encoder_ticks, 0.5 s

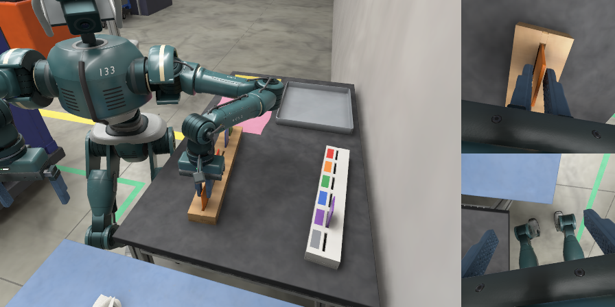R joints 105 16 -90 83 -76 96 -113, 475 -30 201, 0 0 -100, 0 -100 0, 110. L joints 67 75 -64 123 87 -96 31, 363 323 82, 0 0 -100, -26 -97 0, 15. Torso joints 317. Base. Camera 918 364 654, -78 5 -62, 6 100 0
3244,2234,1029,2992,1182,3144,768,110,2806,2906,1316,3449,3032,959,2405,15,317,0,0,2048

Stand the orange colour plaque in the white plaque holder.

3244,2234,1029,2992,1182,3144,768,110,2797,2907,1311,3449,3024,970,2404,0,317,0,0,2048
